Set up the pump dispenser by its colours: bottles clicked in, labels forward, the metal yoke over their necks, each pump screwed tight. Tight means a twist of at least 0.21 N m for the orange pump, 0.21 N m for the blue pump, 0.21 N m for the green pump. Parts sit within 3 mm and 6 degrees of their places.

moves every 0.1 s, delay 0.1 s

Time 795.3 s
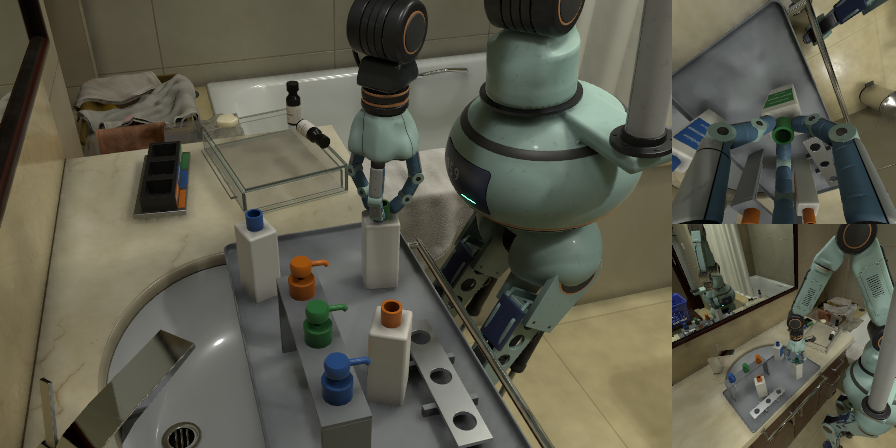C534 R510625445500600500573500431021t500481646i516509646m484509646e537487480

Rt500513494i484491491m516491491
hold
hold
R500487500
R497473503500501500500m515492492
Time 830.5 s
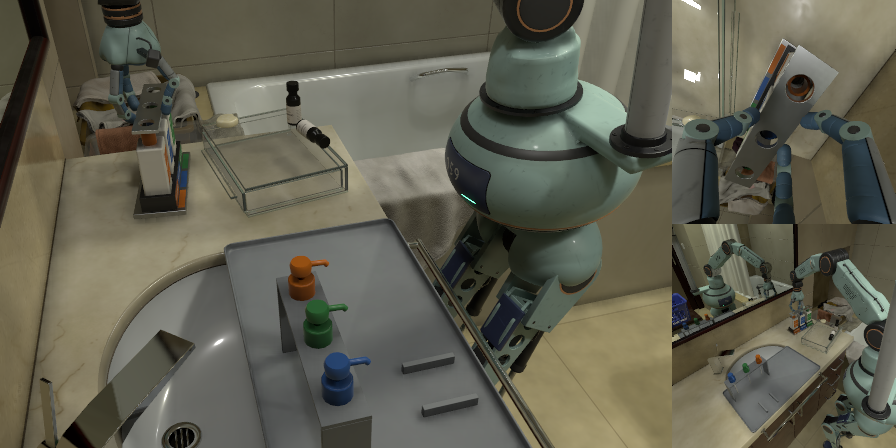C534 R411618512501600501401501485047t500462647i524515645m475515646e490521508

R500505500
R500504500
R500505500
hold
hold
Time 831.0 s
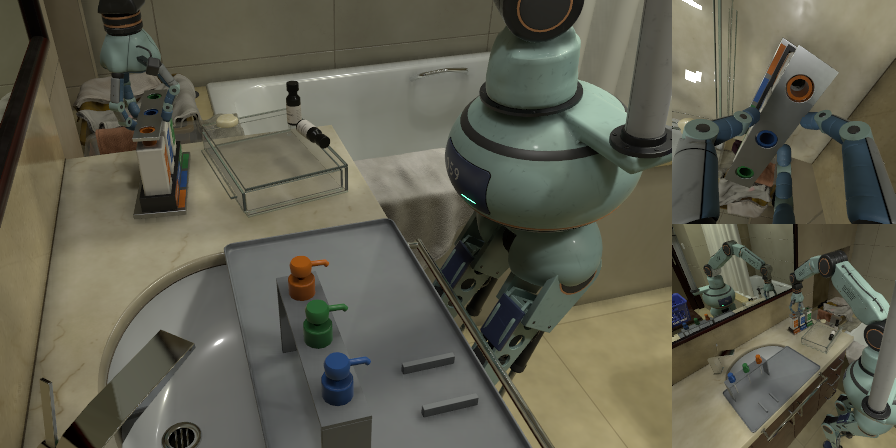C534 R411621512501600501401501485047t500462647i524515645m475515646e490522508

hold
R500505500
R500509500
R500510500
R500508500
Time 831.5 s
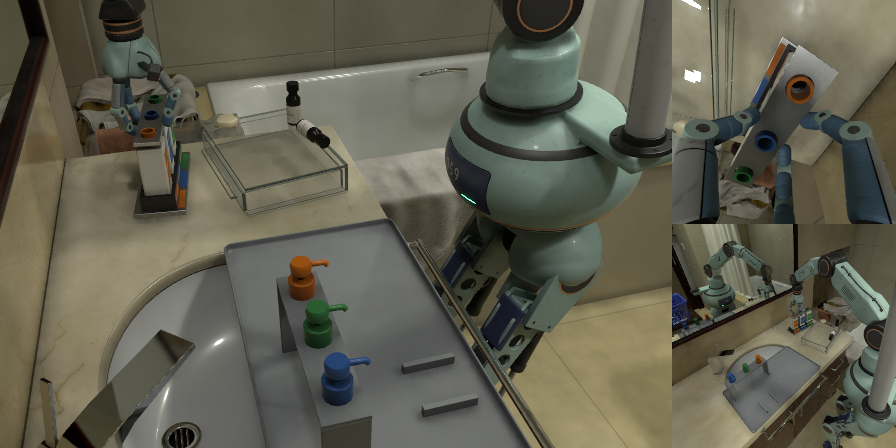C534 R411623512501600501401501485047t500462647i524515645m475515646e489523508

hold
R501501500
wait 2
R500500500t500508498i499496499m501496499
Rt500499500i500499500m501500500
Rt500498500i502501500m498501500
Rt500496500i504502500m496502500
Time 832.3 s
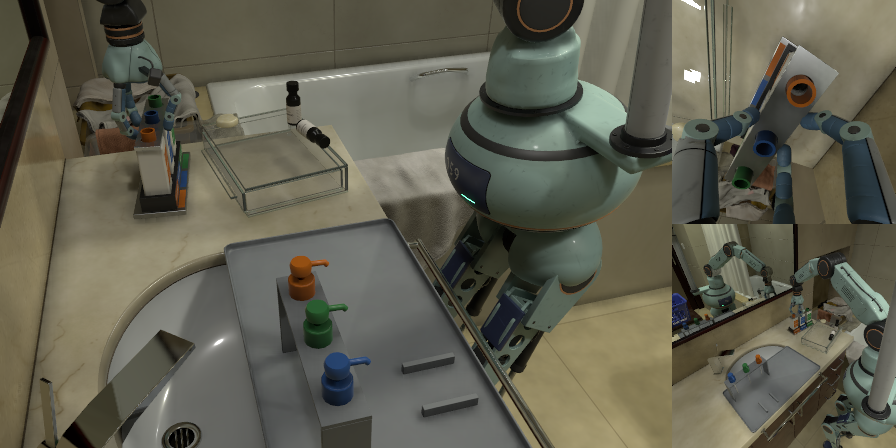C534 R411625512501600501401501485048t500461647i524515645m475515646e488524508

Rt500494500i511505501m489505501
Ri513506501m489505501
R500499500t500499500i509504501m492504501
Rt500503499m497502500
R500493499t500501499i503501500m497502500
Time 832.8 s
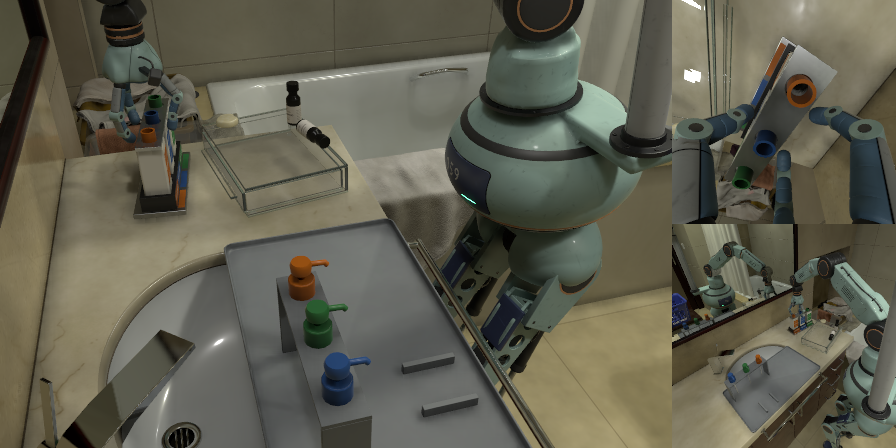C534 R411625512501600501401501485069t500455647i535521646m465520647e488524508

R500483499
R505476491500499500500t500499500
R514476478500498500500
R522478463500495500500
R527483454500491500500
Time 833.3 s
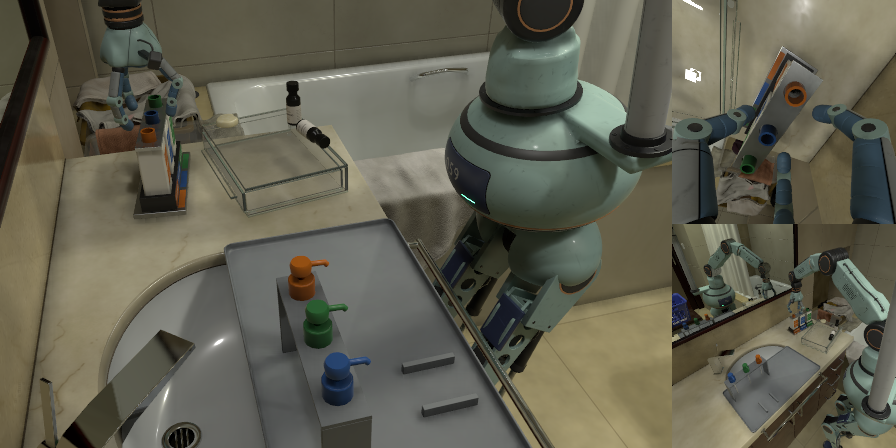C534 R414616508501600501401501484072t500456646i538522646m462522647e493518505

R531487449499488500500
R532490446499485500500
R532493447500483499500
R532494446500481499500
R532495445499481499500
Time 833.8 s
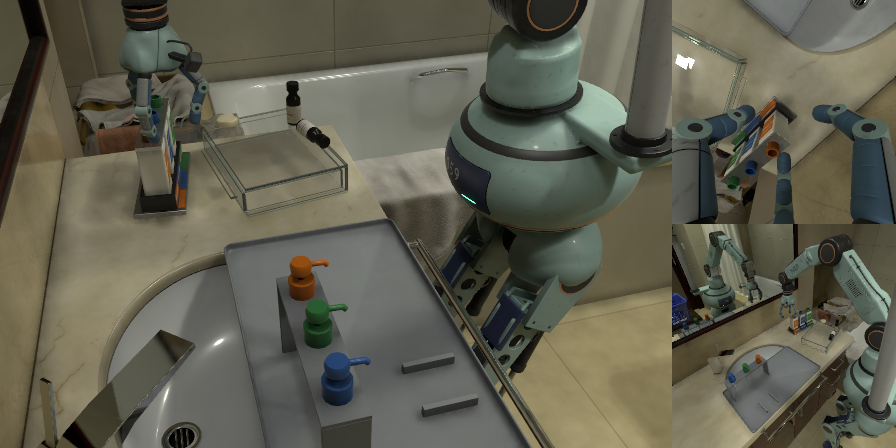C534 R430609480500600501408500460072t500456646i538522646m462522647e505504494

R531496447499482499500
R532497446499482500500
R532498447500482500500
R531497447500482499500
R531497446499482499500
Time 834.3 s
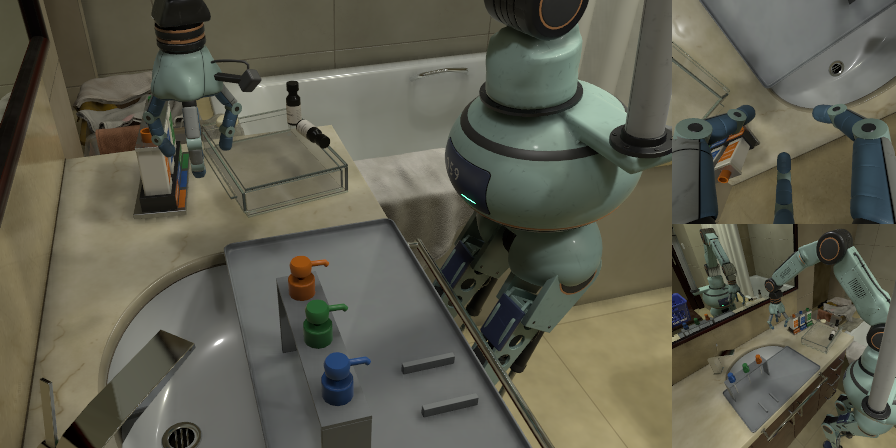C534 R448607451499600501428500431072t500456646i538522646m462522647e515499482

R531497446499482500500
R532498447499482500500
R532498447499483499500
R532498446499482499500
R531499447499483499500
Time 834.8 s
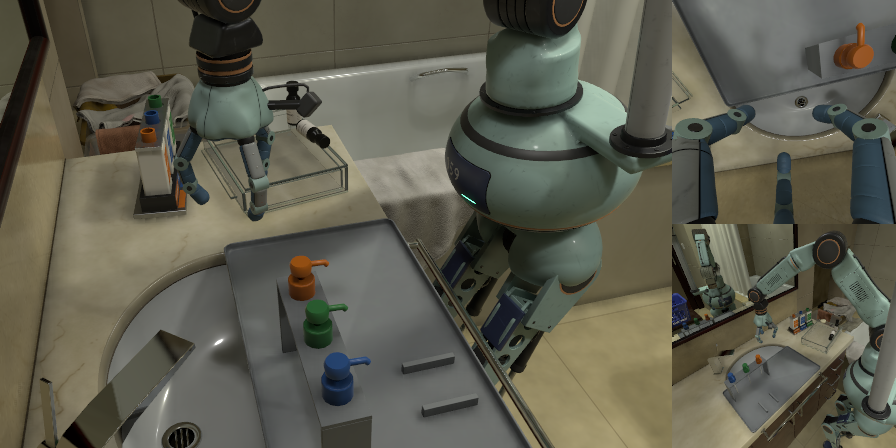C534 R466606421499600501455500411072t500456646i538522646m462522647e522499471

R531500448499484500500
R531502448500487500500
R530504449500491500500
R525507458499494499500
R518510470
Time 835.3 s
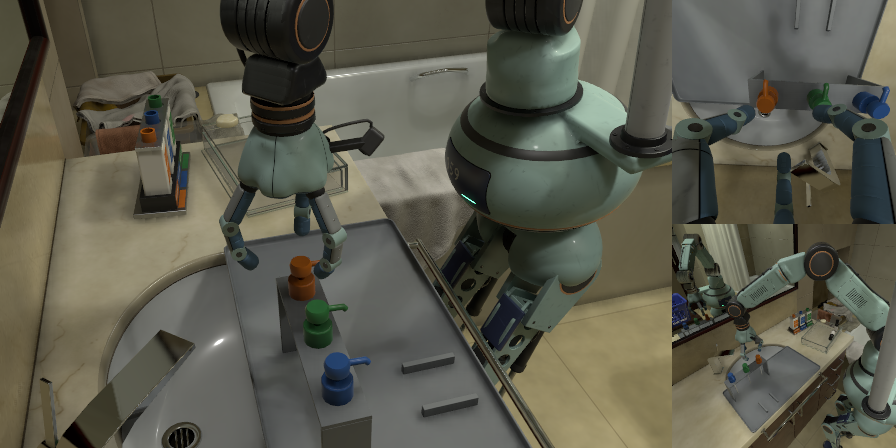C534 R483606392499600501481501402072t500456646i538522646m462522647e528505456

R509509483499499500500
R503504493
hold
R500500501
hold
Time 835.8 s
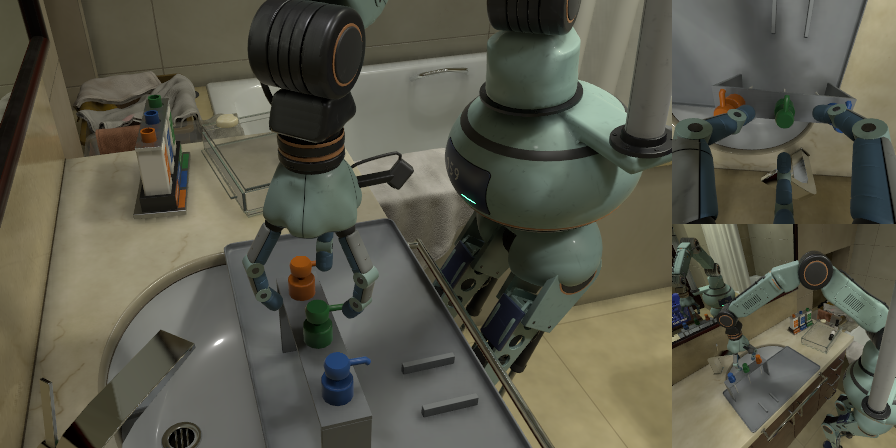C534 R489609383500600500484500401072t500456646i538522646m462522647e529509451

R500507500t500512500i490494500m510494500
R500520499
R499528499t500512500i490494500m510494500
R499527500t500512500i490494500m511494500
R500522500500499500500t500511500i490494500m511494500
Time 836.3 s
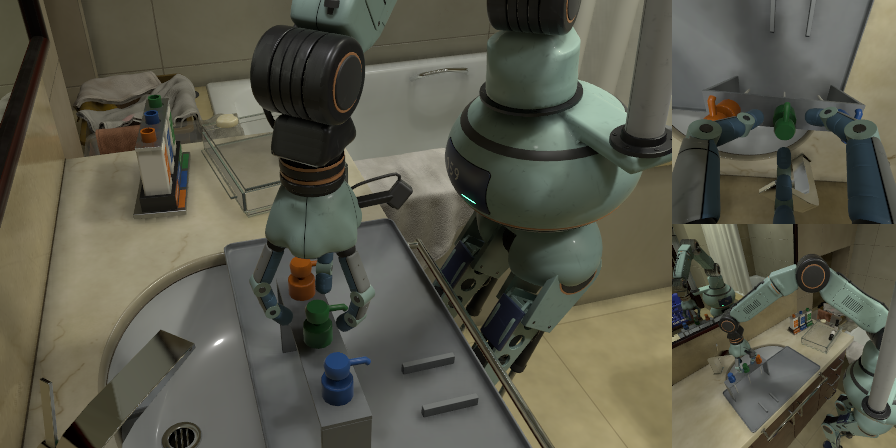C534 R489617383500600500484500401051t500467646i529517646m471517647e528512449

R500512500t500510500i490494500m510494500
R500506500t500503499i495498499m505497498
Rt500503500i497498500m503498500
Rt500504499i495497498m506497498
Rt500509497i489494495m512494495
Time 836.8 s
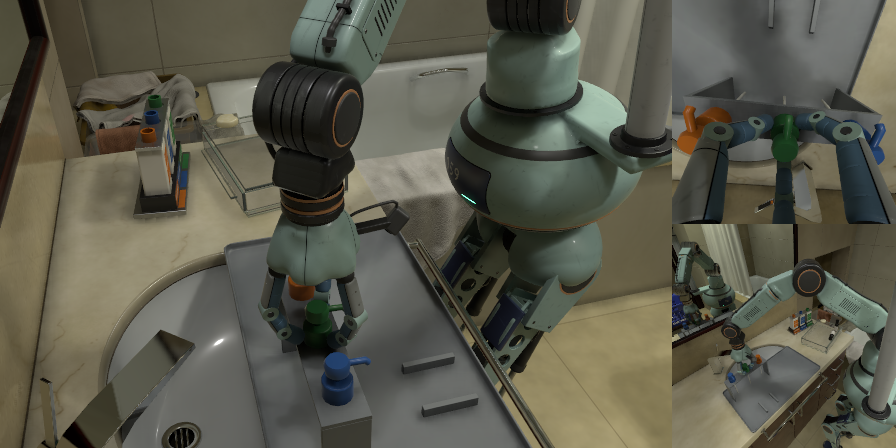C534 R488623383500600500484500401029t500478646i520511647m480511647e527515447

Rt500513494i484491491m517491491
hold
Ri485491492
Rt500511495
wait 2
R500487500
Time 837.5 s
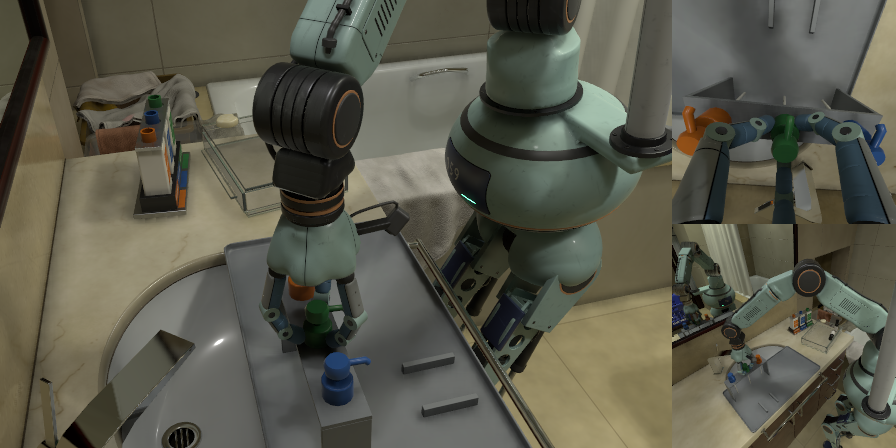C534 R488623383500600500484500401026t500480646i519511646m482510646e527515447

R500473500
R501458500
R500447500
R499441501
R498444505
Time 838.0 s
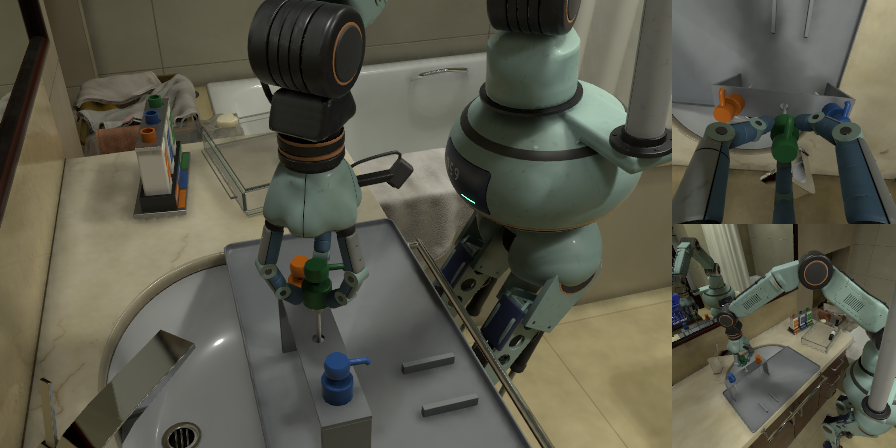C534 R489606383500600500484500401026t500480646i519511646m482510646e530508452

R492450515500502500500
R485458528500503500500
R479469541501503499500
R476479548501504499500
R474486553500505500500
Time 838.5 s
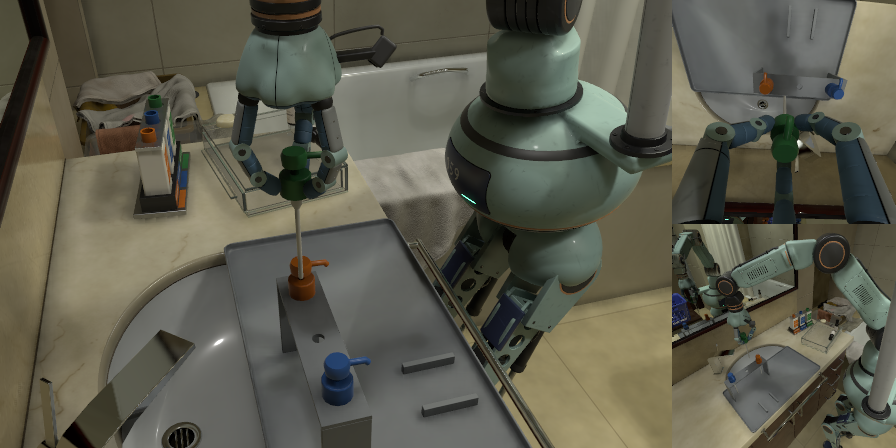C534 R483581395500600500481500402026t500480646i519511646m482510646e532498464

R473491554500506500500
R473495554501506500500
R472498554501506500500
R473500553501506500500
R473501554501506500500
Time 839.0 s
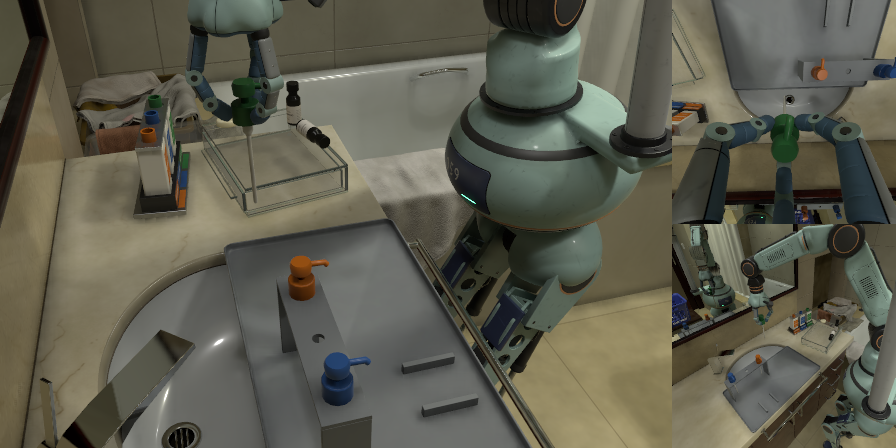C534 R468576424500600499471499404026t500480646i519511646m482510646e531490479

R473502553501506500500
R473503553501506501500
R473503553501506501500
R473503554501507500500
R472503554501507500500
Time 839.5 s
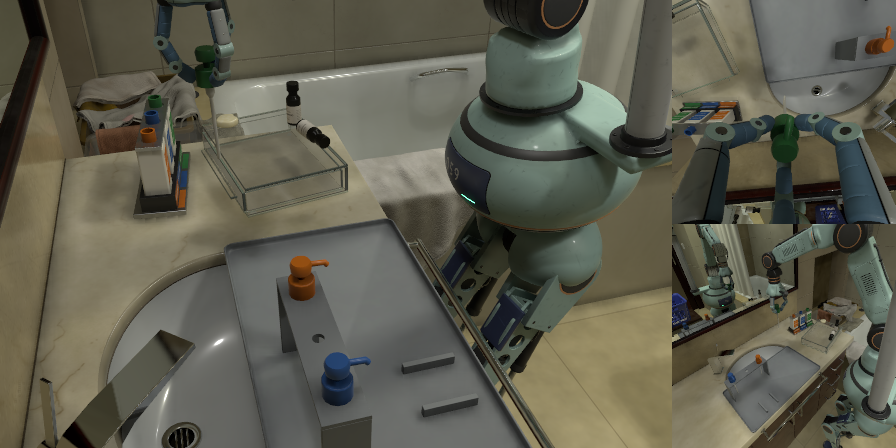C534 R452577453500600500460500408026t500480646i519511646m482510646e527489489

R472503554500506500500
R473503554500506501500
R473504554501506501500
R473503553501506500500
R473504554501506500500
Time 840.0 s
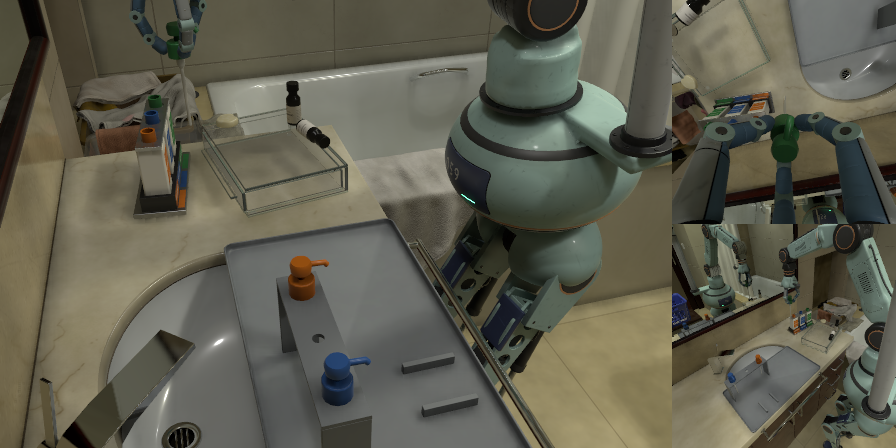C534 R437579483500600499449500414026t500480646i519511646m482510646e519492498

R473505553501506501500
R473505554501506500500
R473505553501505500500t500512495i486490493
R473507552501504501500
R474509551500503501500
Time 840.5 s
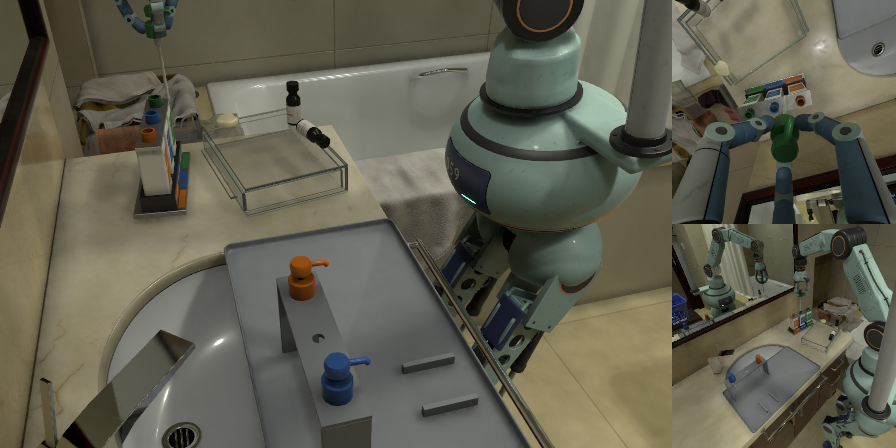C534 R422581513501600500440500420026t500480646i519511646m482510646e506501508

R477511547500502500500
R483512535
R489512521501501501500
R494508509
R498502502
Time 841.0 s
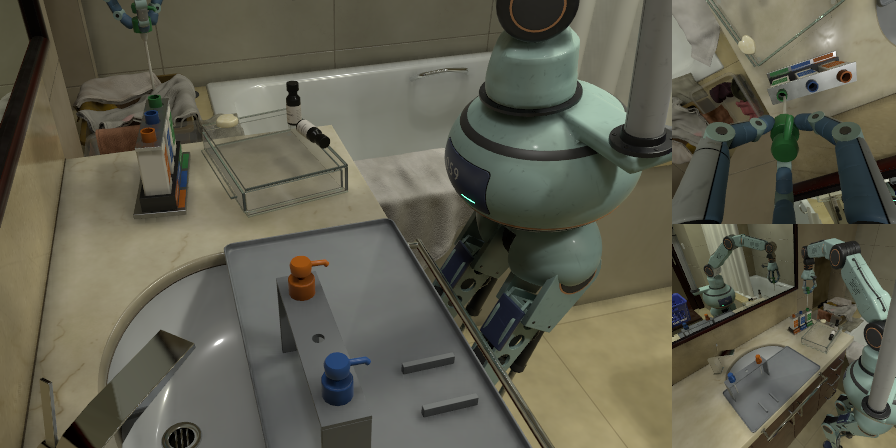C534 R411587535501600500437500422026t500480646i519510646m482510646e495515518

hold
hold
R500512500500499500500
R500524500500498499500
R500533500500497499500
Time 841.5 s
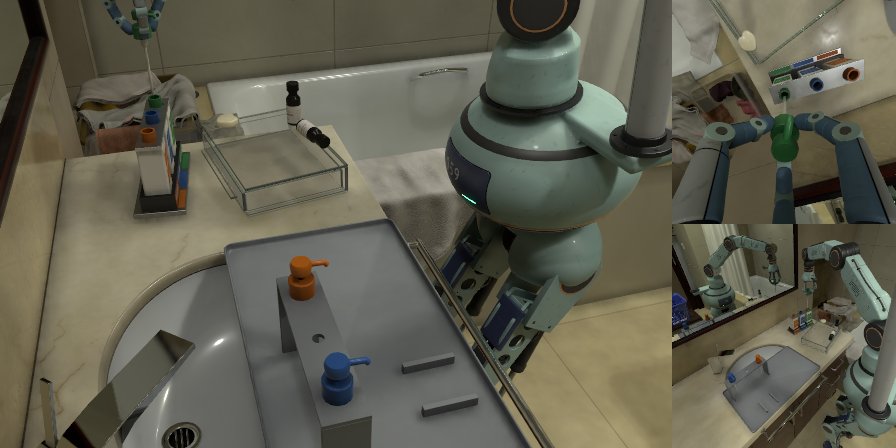C534 R410591535500600500438501422026t500480646i519510646m482510646e495515518

R500538500500497499500i485491493m514491493
R500541500
R500541500
R500533500
R501525500500498501500
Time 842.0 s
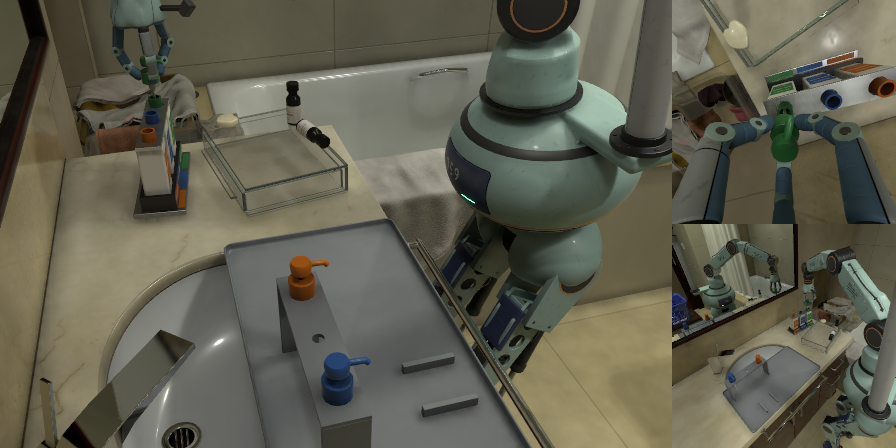C534 R410612535502600500440501420026t500480646i519510646m482510646e491522519

R501516500500491501500
R500507499500482500500
R499503499500469500500
R499503500500458500500
R500503500500453500500
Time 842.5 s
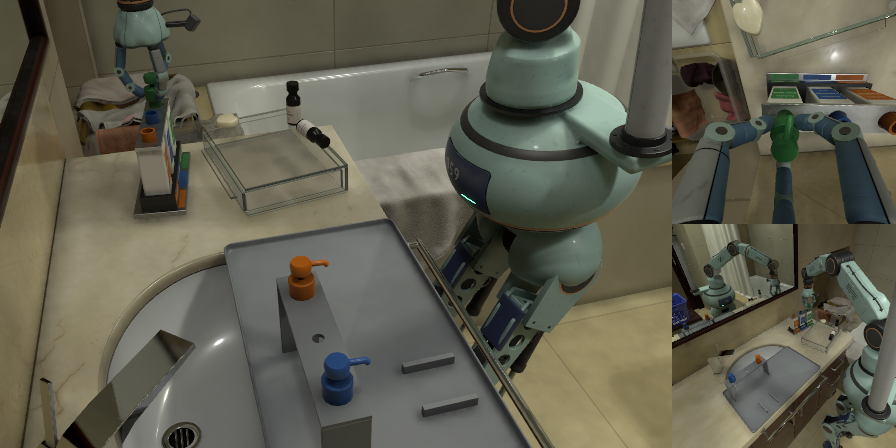C534 R410618535501600501473501404026t500480646i519510646m482510646e489524519

R500502500500457500500
R500500500500474500500
R500500500500491500500
hold
hold
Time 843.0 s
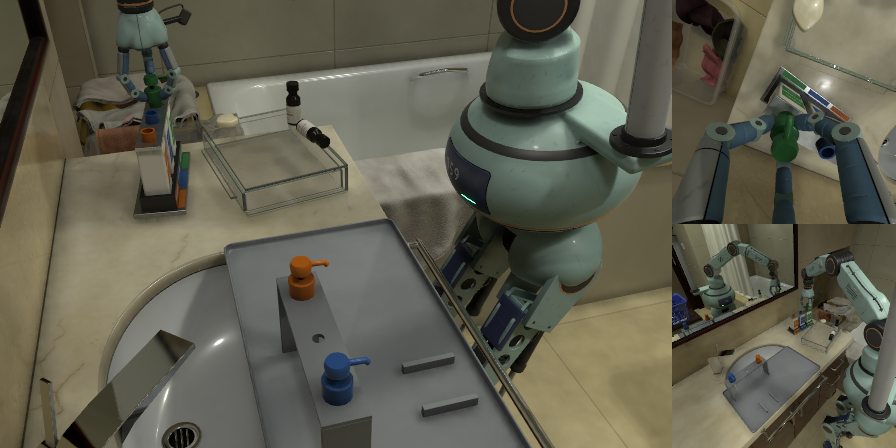C534 R410619535501600501523501403026t500480646i519510646m482510646e489524519

R500503500
R500505500500502500500t500512494m515493493
R500504500500513500500
R500502500500526500500
R500502501500539500500
R500502501500548500500
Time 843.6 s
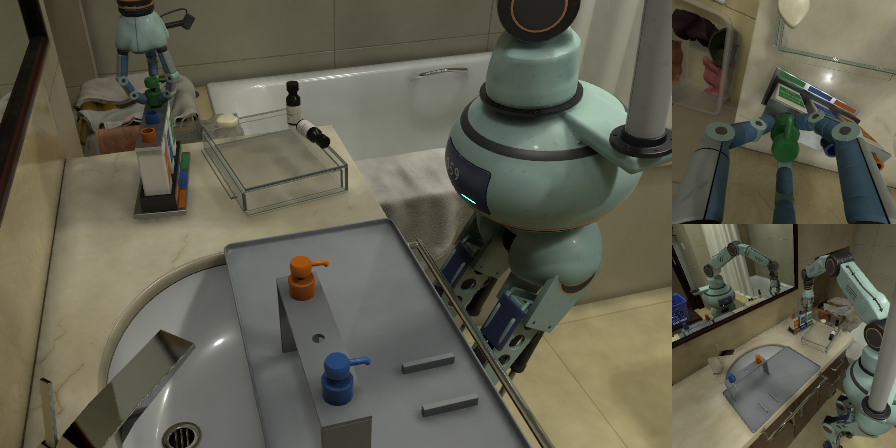C534 R410620535501600501503501400026t500480646i519510646m482511646e489525519

R500502500500554500500
R501502500500554500500
R501502500500555500500
R500502500500555500500
R500502500500555499500
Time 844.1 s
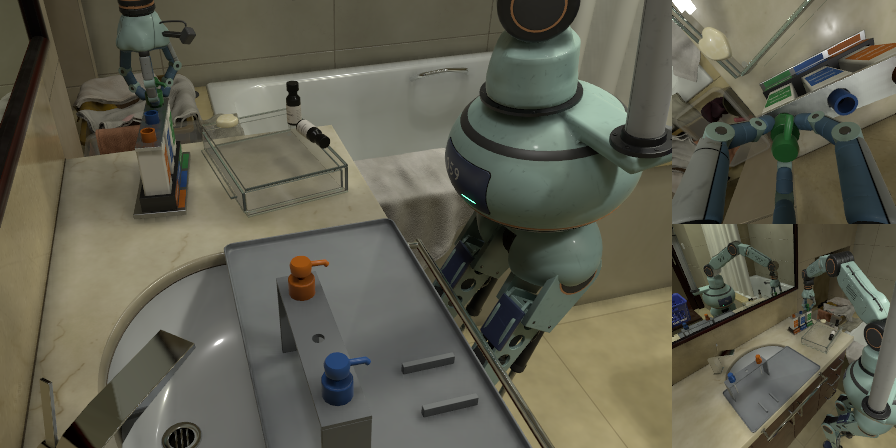C534 R410620535501600500420501440026t500480646i520510646m483511646e489525519

R500502500500555499500i484492492m513491493
R500502500501554500500
R500502500501554500500
R500502500500555500500
R500502500500555500500
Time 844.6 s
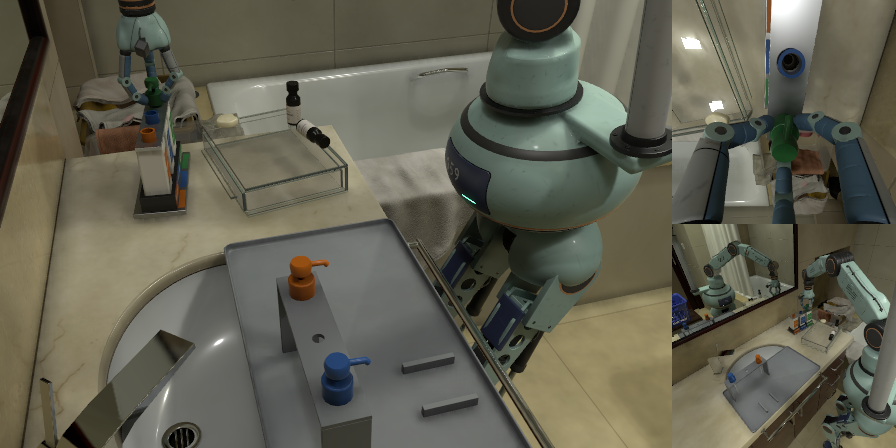C534 R411620535501600500408501538026t500480646i519510646m482510646e489525519

R500502500500555500500
R500502500501554500500
R500502500501554500500
R500502500500555500500
R500502500500555500500
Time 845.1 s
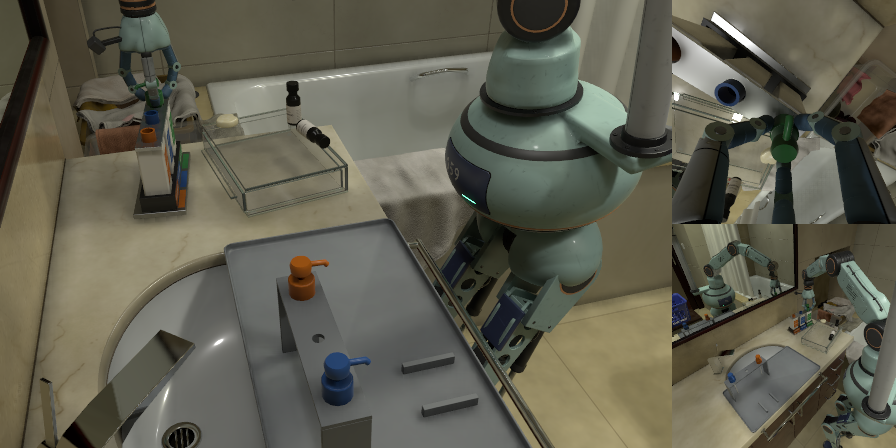C534 R411621535500600500484500599026t500479646i519510646m482510646e489524519

R500502500501554500500
R500502500501555500500
R499502500500555500500
R499502500500555500500
R500502500501552500500
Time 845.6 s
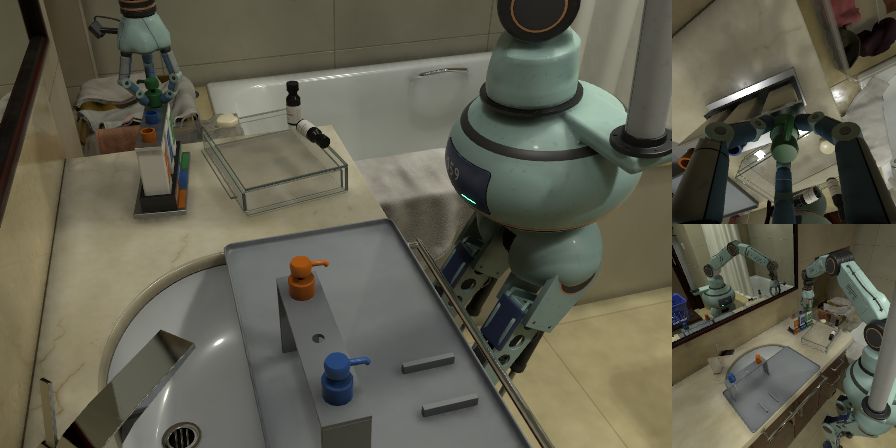C534 R411621535500600500576500564026t500480646i519510646m482510646e489524519

R500502500501544500500
R500502501500533500500
R500502501500519500500
hold
hold
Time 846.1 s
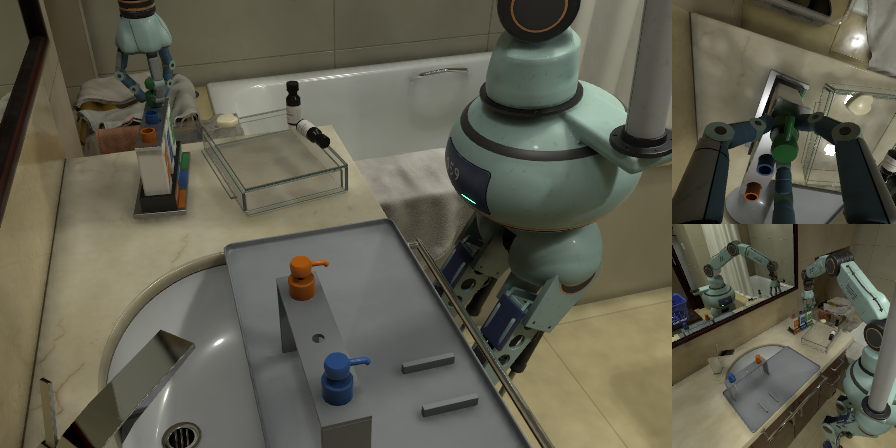C534 R410621535500600501600500500026t500480646i519510646m482510646e489524519

hold
R500501500t500506498i493495497m508496497
R500499500t500499500i499500500m501500500
R500494501t500498500i502501500m498501500
R500489501500499500500t500496500i503502500m496502500
R500480500499492501500t500491500i508505500m491505500
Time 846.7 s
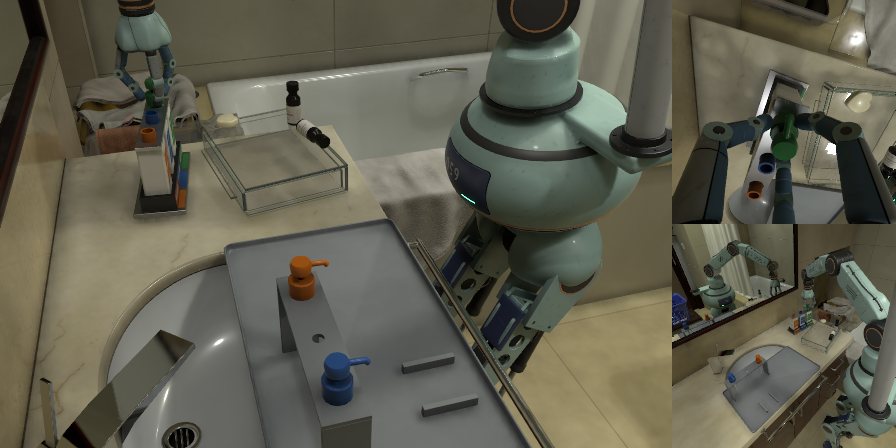C534 R410619535500600501600500499030t500477646i520511646m480511647e489524519

R501474500499483501500t500490500i508505500m490506499
R502478500500469500500m493504500
R500484500500456500500i503502500m497502500
R500492500500449500500
R500497501500448500500t500500501
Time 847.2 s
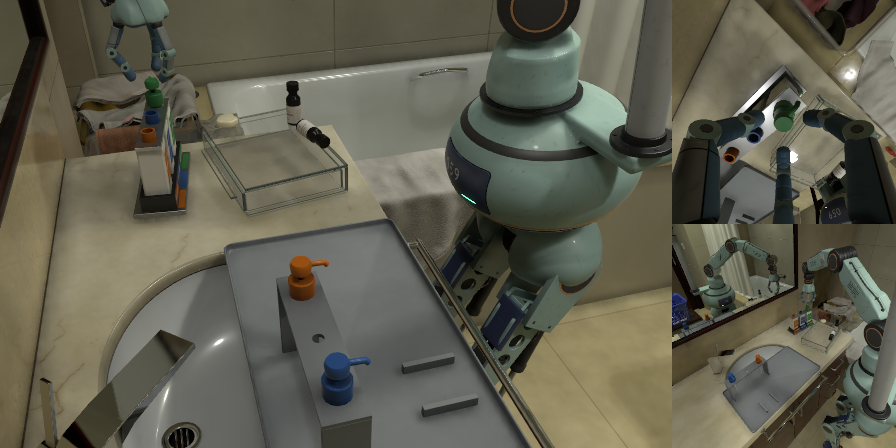C534 R411609535499600500586501551050t500467646i528516646m471516646e492519519

R500499500500447500500
R500500500500448500500
R500501500500448500500
R500501500500448500500
R500500500500447500500
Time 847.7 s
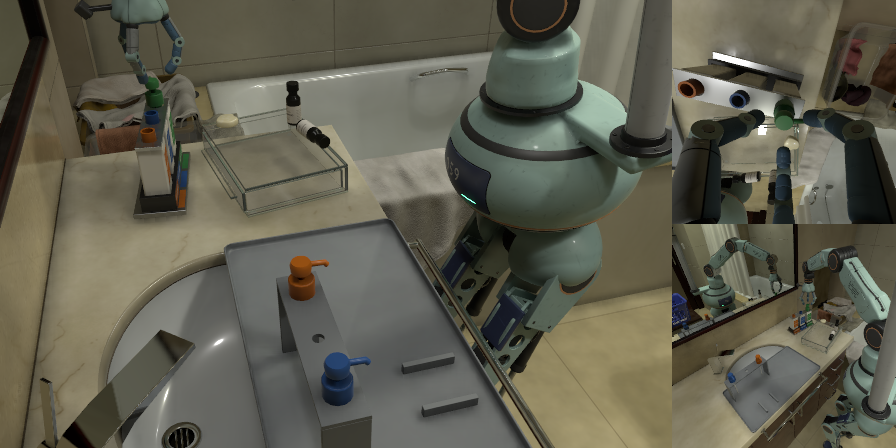C534 R411608535499600500503500600050t500467647i528516646m471516646e492519519

R500500500500448500500
R500500500500448500500
R500500500500448500500
R500500500500446500500
R500500500500447500500
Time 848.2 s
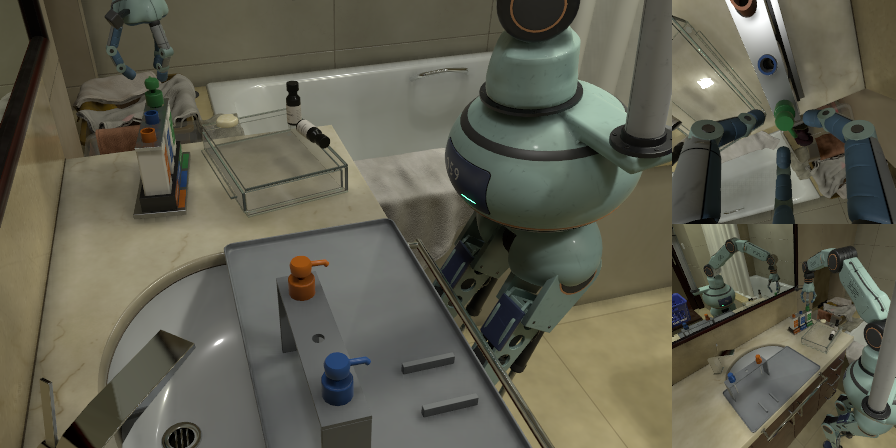C534 R411608535500600499417500556050t500467647i528516646m471516646e492519519

R500500500500448500500
R500500500500448500500
R500500500501448500500
R500500500501449500500
R500500500500458500500
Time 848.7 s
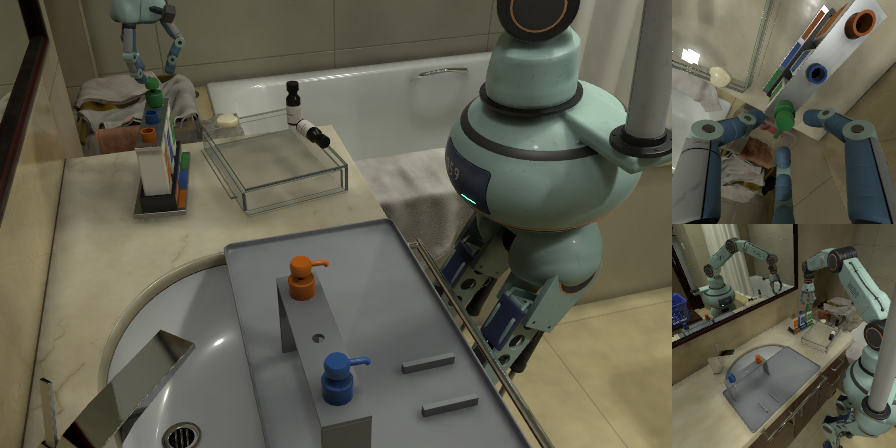C534 R411608535500600500407500462050t500467647i528516646m471516646e492519519

R500500500500467500500
R500500500500482500500
hold
hold
R500507500500495500500t500506500i497498501m504498501
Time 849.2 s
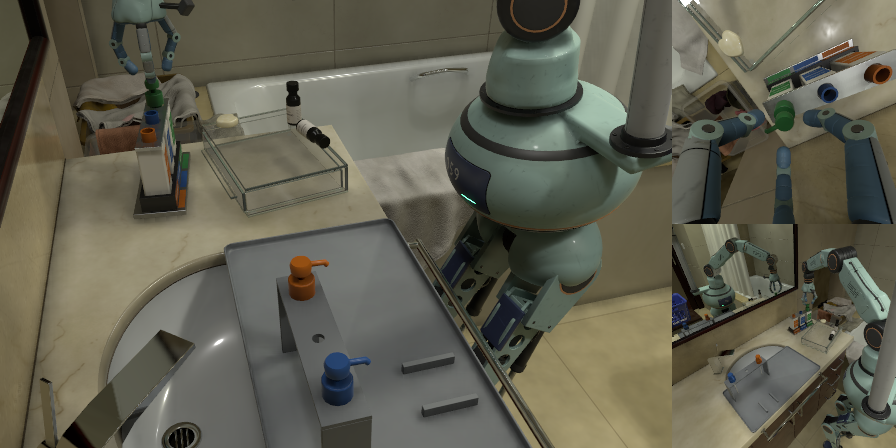C534 R411608535500600500430500429050t500467647i528516646m471516646e492519519

R500514500500490500500
R499519500500492500500t500506499i496498500m504498500
R499522500t500506500i495497500m505497500
R500520500t500505500i495497500m505497500
R501514500t500505500i495497500m505498500
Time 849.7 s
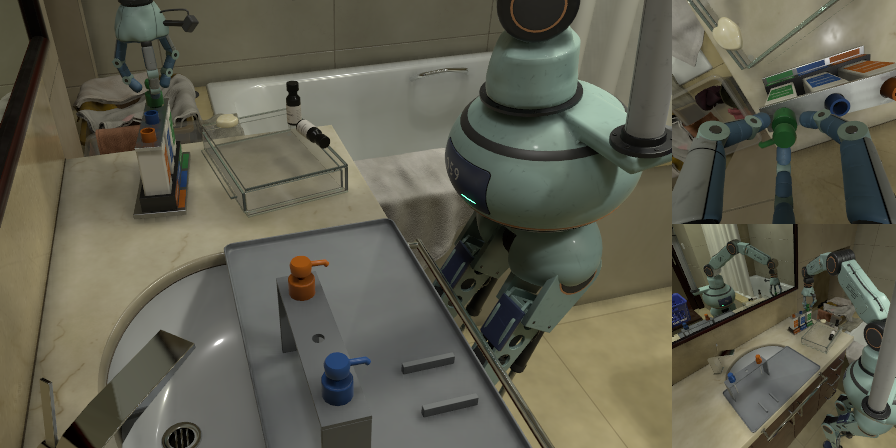C534 R410617535500600500438501422037t500475647i524514647m476513647e490523519

R501508500t500505500i495497500m505497500
Rt500505500i495497500m505497500
Rt500500499i498499500m501500500
Rt500508496i490494495m511494495
Rt500516492i480489488m521488488
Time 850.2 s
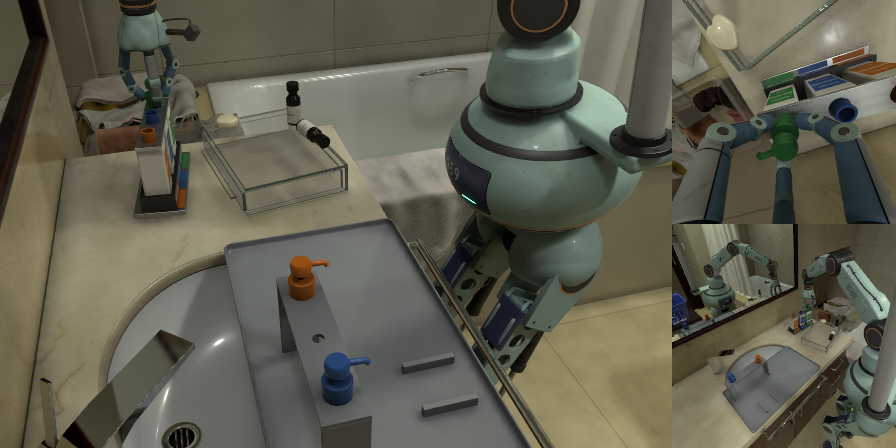C534 R411620535500600500437500422029t500479647i520511647m479512648e489524519

R499501500500502500500t500522489i473485482m528484482
R500500500500513500500i474486483m527485483
R500500500500525500500m526486484
R499500500500538500500t500517491i477489486m523486486
R499499500500548500500t500513494i480493490m518488490
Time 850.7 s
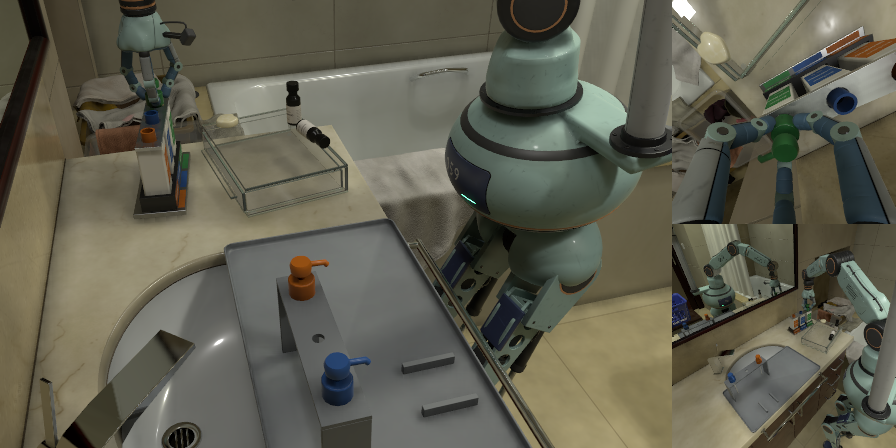C534 R411620535500600500419501441025t500481646i519509646m482511646e489524519

R499500500500552500500t500515493i479492489m519487489
R499500500500553500500t500517492i476491487m521486487
R500500500501553500500t500519490i474490485m523485485
R500500500501553500500t500520490i473489484m525484484
R499500501500552501500
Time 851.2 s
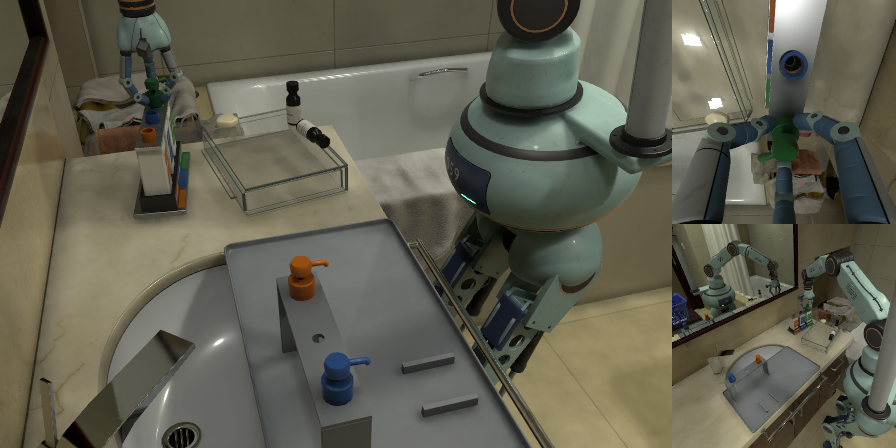C534 R411620535501600501406501535025t500481646i519509646m482511646e489524519

R500500501500553501500i473489484
R500499501500552500500
R500500501500553500500
R500500502501554500500
R500499502501553500500
